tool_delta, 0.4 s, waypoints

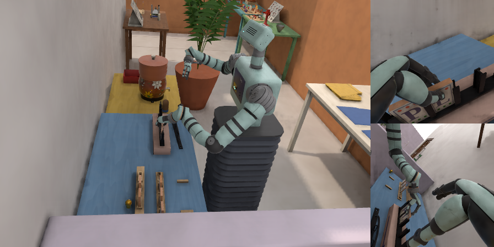R 76 792 1721, -12 85 -52, -19 -53 -83, 81, tips 13 -10 103, 18 89 104, 3 90 105. L -52 985 1452, -8 86 50, 99 3 11, 8, tips 13 -27 105, 19 -47 106, 3 -47 106. Base. Camera 1113, 5 55 83, 100 -9 0

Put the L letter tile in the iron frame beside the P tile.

R500500500t500500500i500500500m500500500 L500500500500500500511t500506500i500492500m500492500 B500500500
